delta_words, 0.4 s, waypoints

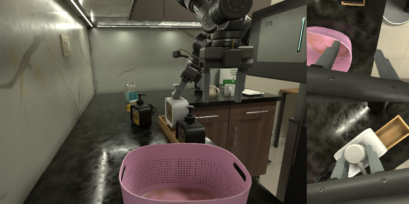R 89 142 675, -49 86 12, 24 1 97, 33. L 169 100 424, -1 100 -1, 100 1 3, 70. Camera 331, -1 25 97, 100 3 0

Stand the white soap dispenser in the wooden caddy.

R right 8 down 8 near 1 tipaway 0 close 33 L right 0
